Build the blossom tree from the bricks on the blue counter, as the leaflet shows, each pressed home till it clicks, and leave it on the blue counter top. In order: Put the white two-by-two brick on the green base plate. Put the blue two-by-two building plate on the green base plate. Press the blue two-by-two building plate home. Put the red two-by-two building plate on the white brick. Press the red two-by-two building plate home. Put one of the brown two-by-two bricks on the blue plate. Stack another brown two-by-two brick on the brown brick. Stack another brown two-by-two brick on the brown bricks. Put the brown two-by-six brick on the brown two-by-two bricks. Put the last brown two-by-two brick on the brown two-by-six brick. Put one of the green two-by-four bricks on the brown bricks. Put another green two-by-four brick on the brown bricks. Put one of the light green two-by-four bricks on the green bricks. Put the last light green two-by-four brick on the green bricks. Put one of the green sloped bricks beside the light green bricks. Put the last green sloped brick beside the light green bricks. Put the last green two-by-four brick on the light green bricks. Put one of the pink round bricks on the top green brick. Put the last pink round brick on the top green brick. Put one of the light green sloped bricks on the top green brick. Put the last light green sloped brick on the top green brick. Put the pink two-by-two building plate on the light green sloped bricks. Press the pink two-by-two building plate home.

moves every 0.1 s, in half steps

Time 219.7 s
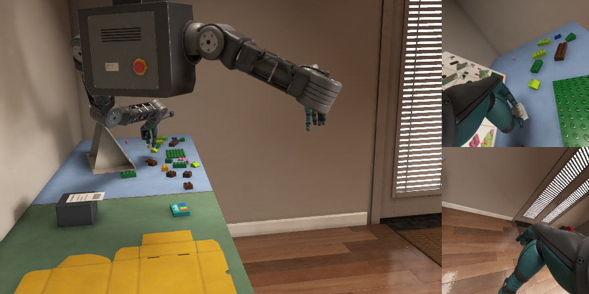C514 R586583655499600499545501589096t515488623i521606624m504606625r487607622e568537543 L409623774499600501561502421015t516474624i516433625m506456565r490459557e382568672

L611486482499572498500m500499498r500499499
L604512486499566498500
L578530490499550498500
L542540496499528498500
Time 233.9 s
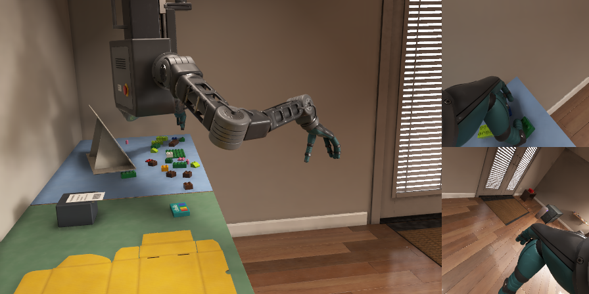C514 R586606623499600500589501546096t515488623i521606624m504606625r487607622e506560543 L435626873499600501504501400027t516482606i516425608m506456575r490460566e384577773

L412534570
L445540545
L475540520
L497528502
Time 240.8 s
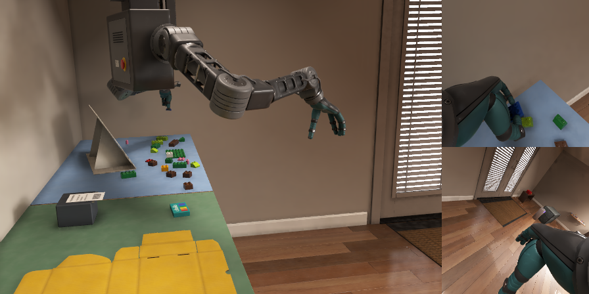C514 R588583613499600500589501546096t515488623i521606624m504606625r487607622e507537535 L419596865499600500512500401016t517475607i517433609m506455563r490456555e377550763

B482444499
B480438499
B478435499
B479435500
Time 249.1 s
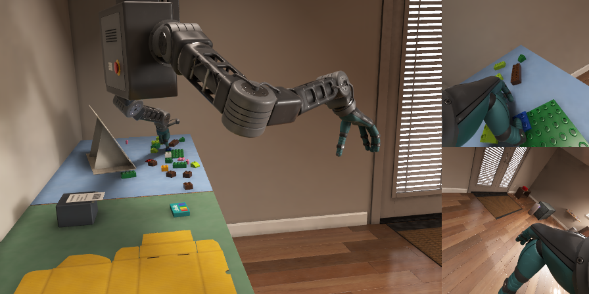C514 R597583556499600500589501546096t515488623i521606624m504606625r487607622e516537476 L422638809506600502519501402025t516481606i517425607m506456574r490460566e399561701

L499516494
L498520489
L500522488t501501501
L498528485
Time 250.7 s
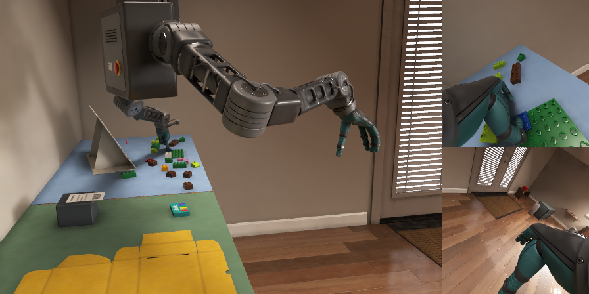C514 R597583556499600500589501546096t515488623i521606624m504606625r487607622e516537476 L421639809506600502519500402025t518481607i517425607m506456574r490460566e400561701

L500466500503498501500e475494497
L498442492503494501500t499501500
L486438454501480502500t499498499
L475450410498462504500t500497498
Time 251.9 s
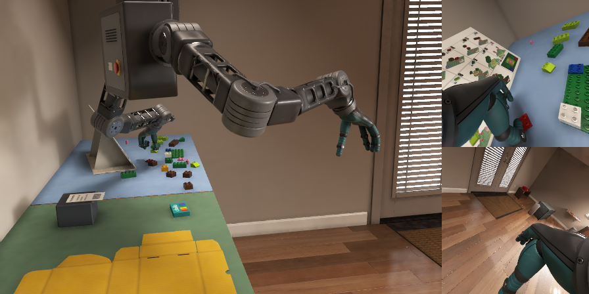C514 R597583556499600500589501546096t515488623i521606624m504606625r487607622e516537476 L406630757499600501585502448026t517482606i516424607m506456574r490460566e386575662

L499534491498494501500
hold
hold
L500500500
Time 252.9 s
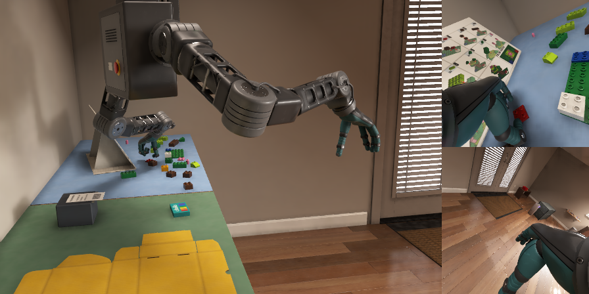C514 R597583556499600500589501546096t515488623i521606624m504606625r487607622e516537476 L406638756498600500587502451026t517482606i516424607m506456574r490460566e389576662

L503528501
L502522499t500496500i500505500
L499516498
L500510500i500505500
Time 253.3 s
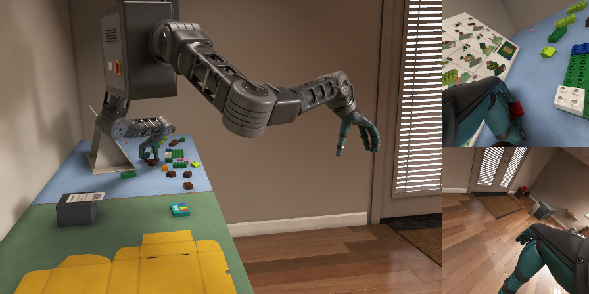C514 R597583556499600500589501546096t515488623i521606624m504606625r487607622e516537476 L407642756498600500587502451023t516480606i516427608m506456574r490460566e391577662

Lt500498500i500505500
Li500505500
Lt501498500i501505500
Lt501497500i500501500
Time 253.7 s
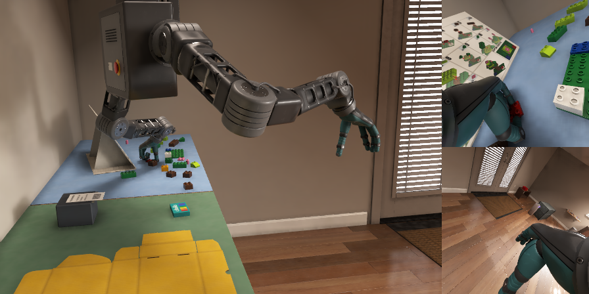C514 R597583556499600500589501546096t515488623i521606624m504606625r487607622e516537476 L407643756498600500587502451017t517477606i517433608m506456574r490460566e391577662

Lt500497499i500503498r500500499
Lt500493498i501507497m500500497r500500497
Lt500490496i502511495
Lm500500497r500500497
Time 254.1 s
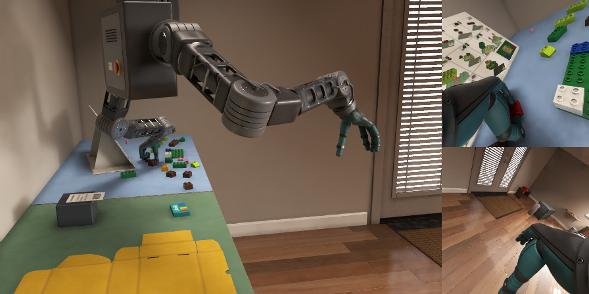C514 R597583556499600500589501546096t515488623i521606624m504606625r487607622e516537476 L407643756498600500587502451016t517475606i517433607m506456572r490459563e391577662

Lt500488496i502513495m500500497r500500497
L500488500500502500500m500500497
L499466498502506499500t501489496m500500497r500500497
L506444506502520496500e464486491
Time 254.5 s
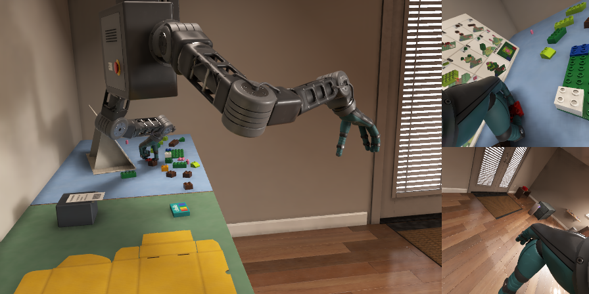C514 R597583556499600500589501546096t515488623i521606624m504606625r487607622e516537476 L407640756498600500586502450016t517475607i517433608m506456568r490459560e390577662

L518430515504542495500t501488495m500500497r500499497e445476494
L534430526506560494500e439470500
L548442532508568493500m500500497r500499498e444468508
L556458538506570491500e452468522
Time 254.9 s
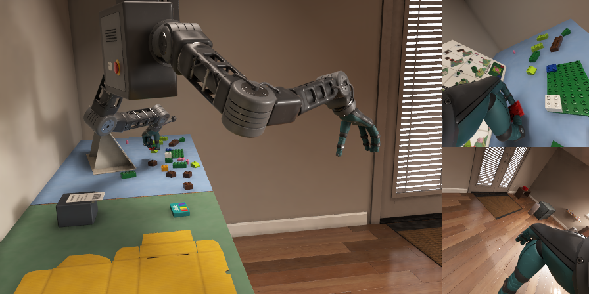C514 R597583556499600500589501546096t515488623i521606624m504606625r487607622e516537476 L413627760502600504563501422016t517475607i517433608m506456565r490458557e379571661

L561470543505570490500e458466535
L562486544503566489500m500499499r500499499
L558504542501558490500
L545522531502544492500
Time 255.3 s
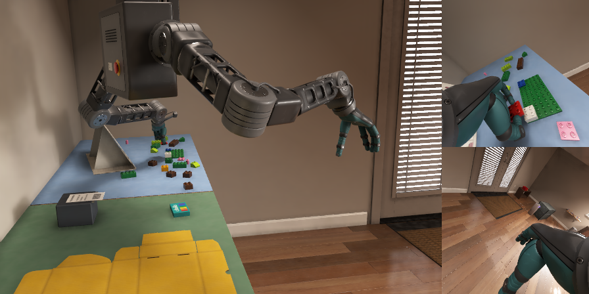C514 R597583556499600500589501546096t515488623i521606624m504606625r487607622e516537476 L425624769510599503523501403016t517475607i517433608m506455563r490457556e372565670

L522532517501524495500
L505530504501510497500
L500518500
hold
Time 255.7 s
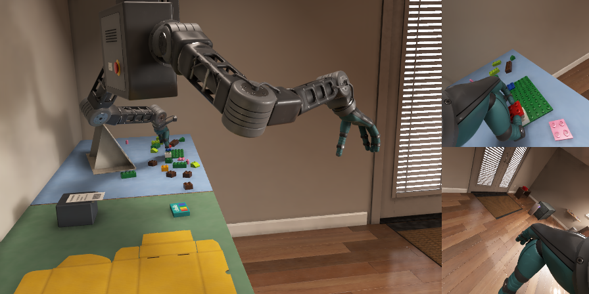C514 R597583556499600500589501546096t515488623i521606624m504606625r487607622e516537476 L428629771513599502511501401016t517475607i517433608m506455563r490457556e372564672

hold
hold
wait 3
L500508500500502504500
L498516501500506507500
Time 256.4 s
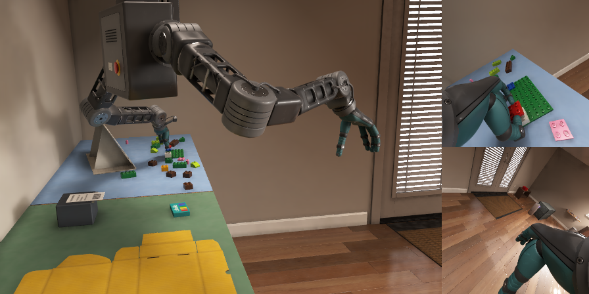C514 R597583556499600500589501546096t515488623i521606624m504606625r487607622e516537476 L428630771512599502511501401016t517475607i517433608m506455563r490457556e373565672

L500524500
L500526500
L500522500
L498514504
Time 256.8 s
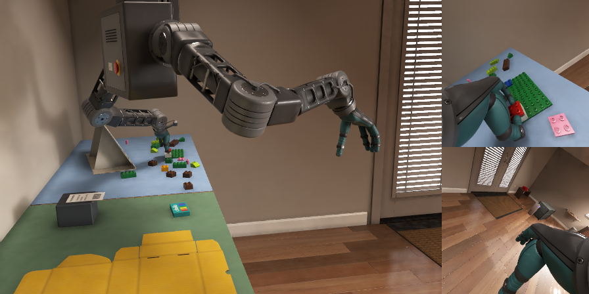C514 R597583556499600500589501546096t515488623i521606624m504606625r487607622e516537476 L428634771510600502509501400016t517475607i517433608m506455563r490457556e374565673

L496510505
L497508502t499488495
L500506500
hold
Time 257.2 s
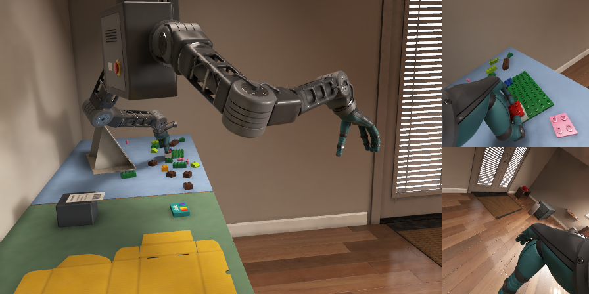C514 R597583556499600500589501546096t515488623i521606624m504606625r487607622e516537476 L427636771510599502509501400016t517475607i517433608m506455563r490457556e375566673

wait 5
Lt499494498i501507498
Lt501500500i500501500
Lt500502500i500498500
Lt499505501i499496500
Lt498507500i499492499m500501503r500501502
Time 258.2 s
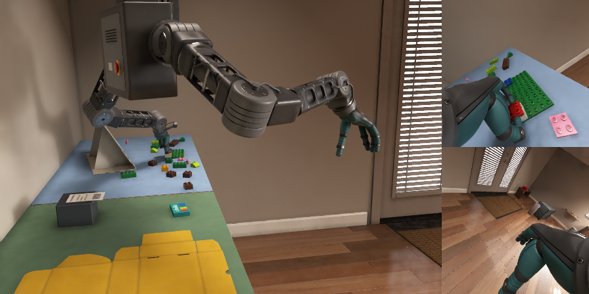C514 R597583556499600500589501546096t515488623i521606624m504606625r487607622e516537476 L427636771510600502509501400021t516479608i517430608m506455563r490457556e375566673

Lt499505499i499493499m500500506r500501505
Lt500501499i500496500m500500506r500501505
Lm500500506r500501506
L500494500i500501500m500501505r500501505
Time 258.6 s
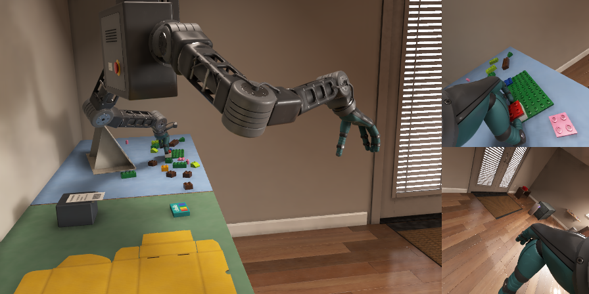C514 R597583556499600500589501546096t515488623i521606624m504606625r487607622e516537476 L427636771510600502509501400026t516481607i517425608m506456571r490459563e375566673

L500486500r500501504
L497482507m500500502
L495484519r500500501e495488519
L494492529
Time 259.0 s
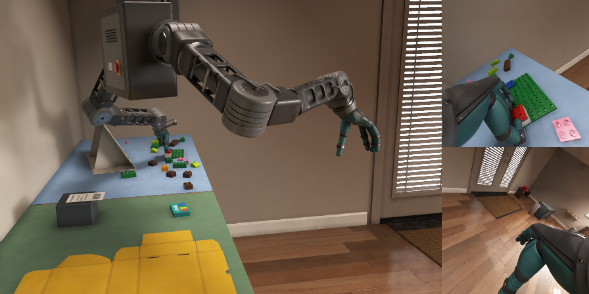C514 R597583556499600500589501546096t515488623i521606624m504606625r487607622e516537476 L427633774510600502509501400025t516481607i516426608m506456574r490460566e374564674

L495498531
L496504521
L499508510
L500512500
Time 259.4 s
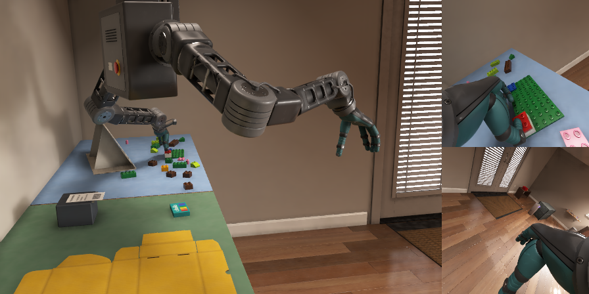C514 R597583556499600500589501546096t515488623i521606624m504606625r487607622e516537476 L426634778510599502509501400025t516481606i516426608m506456574r490460566e375564678

L500516496t501500500
L498520492
L498520489
L497524488
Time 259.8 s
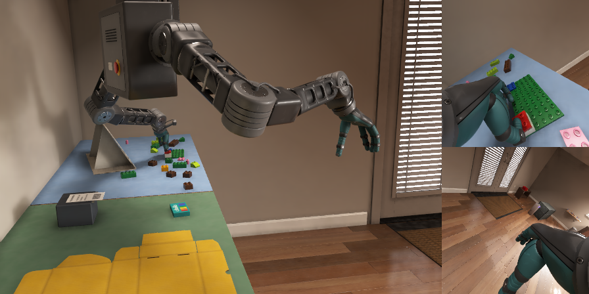C514 R597583557499600500589501546096t515488623i521606624m504606625r487607622e516537476 L426634777510599502509501400024t516480606i516426608m506456574r490460566e375564678

L497528488501500502500
L497528488t501501501
hold
Lt501502502
hold
Lt501503502
Lt500503502
hold
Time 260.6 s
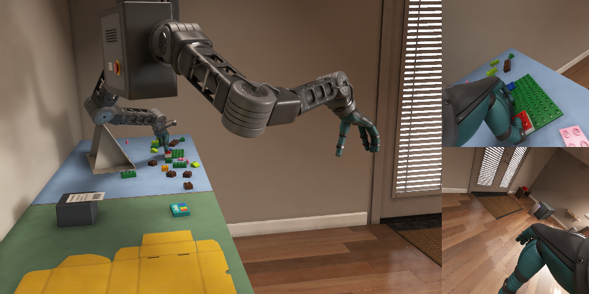C514 R597583557499600500589501546096t515488623i521606624m504606625r487607622e516537476 L426635777510600502508501400024t517480605i516426608m506456574r490460566e375564677

Lt500504503
L498518492
L499508498
L498502501
L499494503t500503502
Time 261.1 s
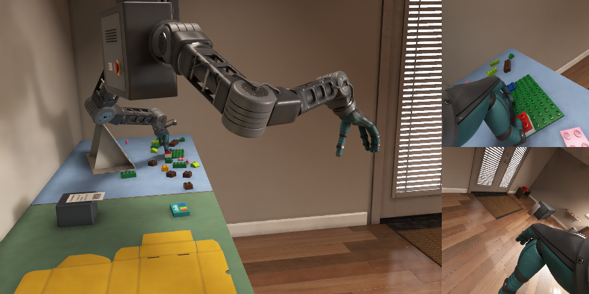C514 R597583556499600500589501546096t515488623i521606624m504606625r487607622e516537476 L426634778509600501509501400026t517481607i516426608m506456574r490460566e375564678

L500476500
L500456500t500501500
L498444501t500498499
L500446500t500498498
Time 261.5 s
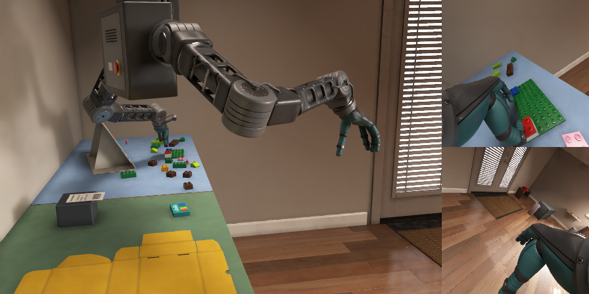C514 R597583556499600500589501546096t515488623i521606624m504606625r487607622e516537476 L426627778509600502509501400027t517483608i516426608m506456574r490460566e373562678

L500466500t500498499e487486506
L502486499
hold
hold
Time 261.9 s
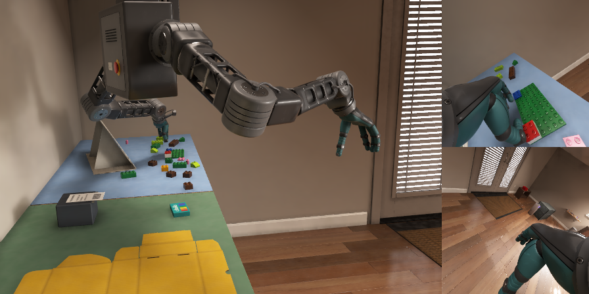C514 R597583556499600500589501546096t515488623i521606624m504606625r487607622e516537476 L426622778509600502509502400025t517481607i516426608m506456574r490460566e371560679

hold
Lt500500501i500499502
Lt501504508i498493510
Lt501514515i498481516
Lt498524515i499476513
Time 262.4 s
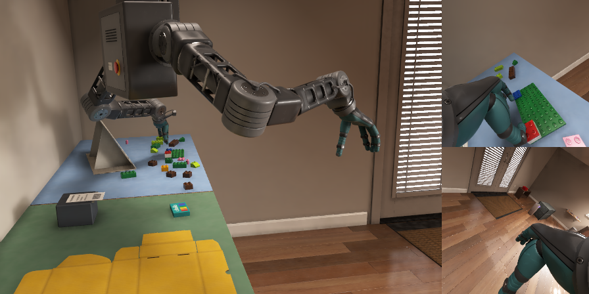C514 R597583556499600500589501546096t515488623i521606624m504606625r487607622e516537476 L426622778509600502509501400036t518487616i514416619m506456574r490460566e371560678

Lt498525507i501482505
Lt499515501i501491500
Lt500507499i501495499
Lt499503499
Lt499502500
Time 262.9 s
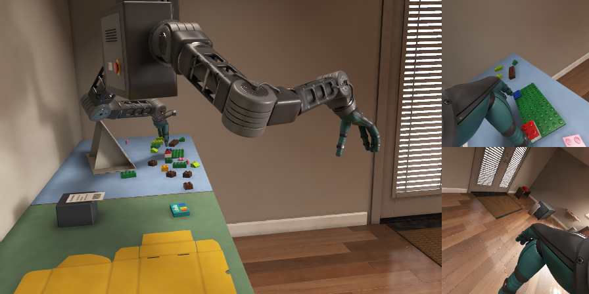C514 R597583556499600500589501546096t515488623i521606624m504606625r487607622e516537476 L426622778509600502509501400071t515511623i515394624m506456574r490460566e371560678

hold
hold
L492482484498486501500t500489502i499510502
L484468458499470503500t500483502i499517502
L474468422499450505500t500485501i500515501
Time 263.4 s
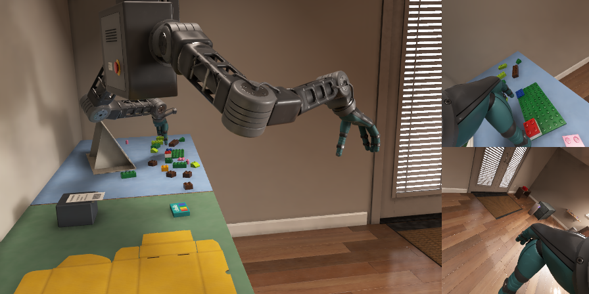C514 R597583556499600500589501546096t515488623i521606624m504606625r487607622e516537476 L425619774508600503518501402057t515503625i515404626m506456574r490460566e371562675

L465486392498434508500t500489500i500511500
L461498378495424508500t500490500i500510500e522542417
L462510380495422508500t500496500i500502500e530538423
L464528391495426508500t501490499i501508499m500500499r500500499e536534432
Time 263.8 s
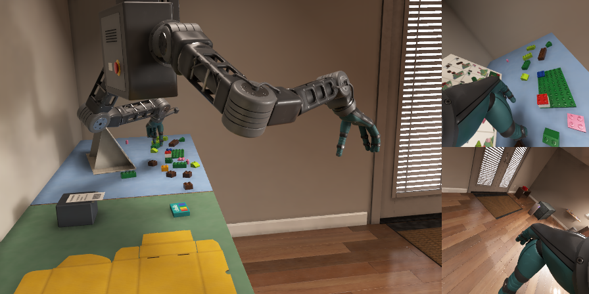C514 R597583556499600500589501546096t515488623i521606624m504606625r487607622e516537476 L417618752502600503561501421038t515490625i515417626m506456574r490460566e375570659

L471546405494436506500t500497500i500504500m500500501r500500501e532524448
L481554439495458503500t500497500m500500501r500500501e518512475
L492548475497478502500t500495500i500507500m499500500r500501500e504502502
L498530497t500499500i500500499m499500500r500501500e500498512
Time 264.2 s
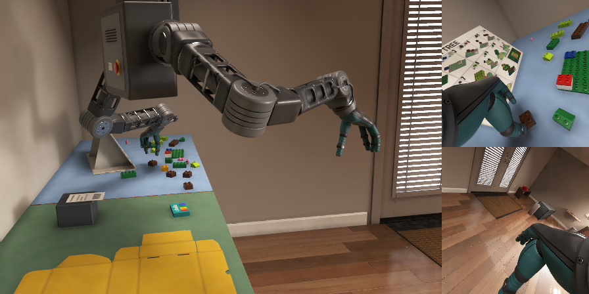C514 R597583556499600500589501546096t515488623i521606624m504606625r487607622e516537476 L413626739499600501583501444032t515485625i515422626m506456574r490460566e378572652

Lt500501500i500498500m500501500r499500500
Lm501500500r500499500
hold
hold
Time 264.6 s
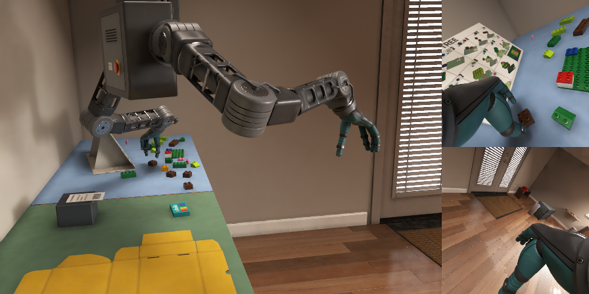C514 R597583556499600500589501546096t515488623i521606624m504606625r487607622e516537476 L413628739499600500584501445032t515485625i515421626m507457574r490459566e378572653

L502510499
L502520499498500501500
L501530497
L502532499t500494500i500505500
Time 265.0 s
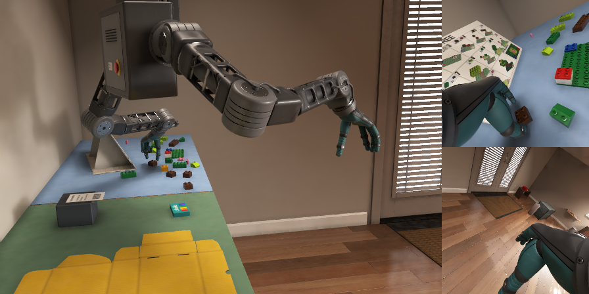C514 R597583556499600500589501546096t515488623i521606624m504606625r487607622e516537476 L413632739498600500584501445032t515485625i515421626m507456574r490459566e379573653

L500528500
L500522500t500494500i500506500
L500514500t500495500i500506500
L500510500t500496500i500506500
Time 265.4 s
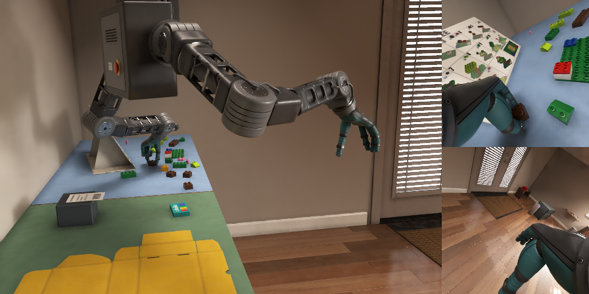C514 R597583556499600500589501546096t515488623i521606624m504606625r487607622e516537476 L413637739498600500584501445020t515478625i515429626m507456574r490459566e381573653

Lt500496500i500506500
L500502500t500495500i500506500
Lt500495500i500502500
Lt500495499i501506499
Lt501490497i502511497m500500497r500500497
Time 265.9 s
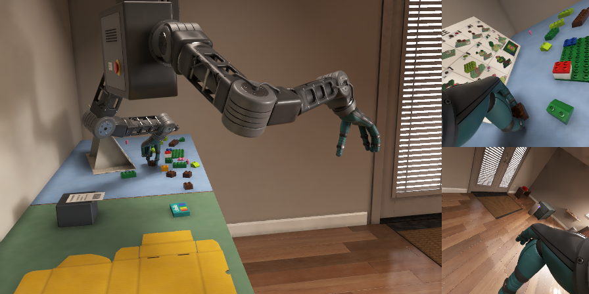C514 R597583556499600500589501546096t515488623i521606624m504606625r487607622e516537476 L413637739498600500584501445016t515475625i515432626m507456574r490459566e381574653

Lt501486496i502516495
Lm500500497r500500497
Lt501485496i502515496m500500497r500500497
Lt501484496m500500497
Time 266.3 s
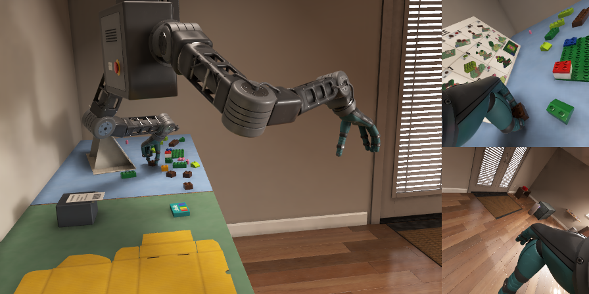C514 R597583556499600500589501546096t515488623i521606624m504606625r487607622e516537476 L413637739498600500584501445015t515475624i515434625m507456570r490459562e381574653

L500484500500502500500m500500497r500500497
L502458503500506500500e483490506
L512438528500518500500m500500497r500499497e476486526
L529432567500538500500e480482559
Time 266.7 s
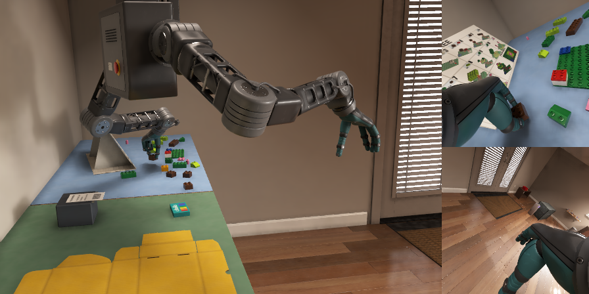C514 R597583556499600500589501546096t515488623i521606624m504606625r487607622e516537476 L415629742498600500579501438015t515475624i515433625m507456566r490459558e378572655

L544440604500554500500m500500497r500499498e486478585
L554458624500564500500e492470598
L558476631499568498500m500499498r500499498e500466603
L559488632499570498500
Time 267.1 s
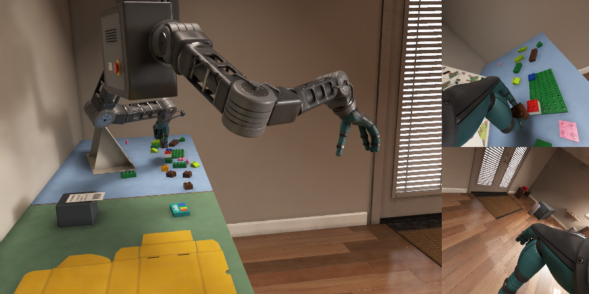C514 R597583556499600500589501546096t515488623i521606624m504606625r487607622e516537476 L425621766498600500545500411015t515475624i515433625m507456563r490458556e376567673

L555500626499566498500
L551518614501556497500
L536532583501540497500
L520540544502522499500
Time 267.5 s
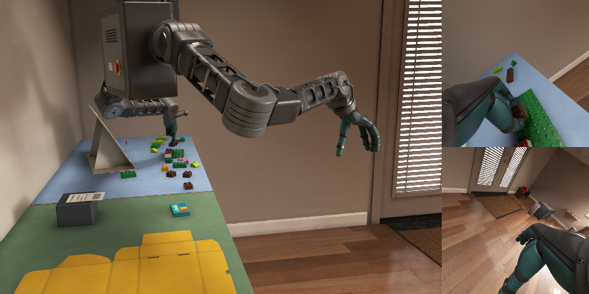C514 R597583556499600500589501546096t515488623i521606624m504606625r487607622e516537476 L434624787499600499512500401015t515475624i515433625m507455563r490457555e382561690

L505536511502510499500
L499524498
hold
hold
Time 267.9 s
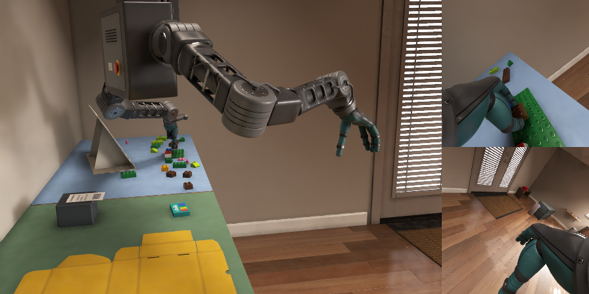C514 R597583556499600500589501546096t515488623i521606624m504606625r487607622e516537476 L434628787499600500509500400015t515475624i515433625m507455563r490457555e383561691

hold
hold
L500500500
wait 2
L500506500500498500500
L500514500499498498500
L500524500499498498500t503485497
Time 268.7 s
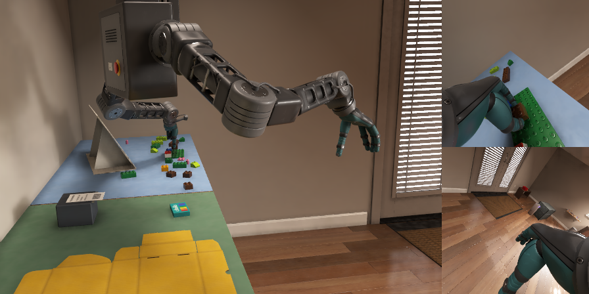C514 R597583556499600500589501546096t515488623i521606624m504606625r487607622e516537476 L434630787500600500510500401015t515475624i515433625m507455563r490457555e384562691

L500526500
L499522503
L498514504
L498508504t500485496
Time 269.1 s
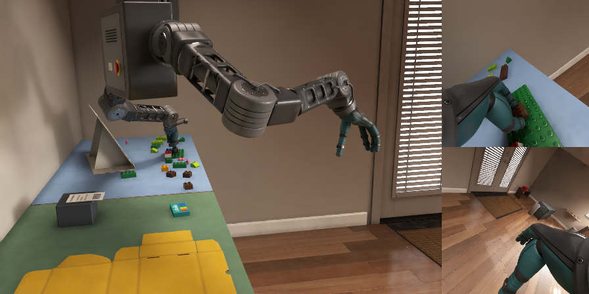C514 R597583556499600500589501546096t515488623i521606624m504606625r487607622e516537476 L434634788500600500511500401015t517474625i515433625m507455563r490457555e386563691

L497508502
hold
hold
hold
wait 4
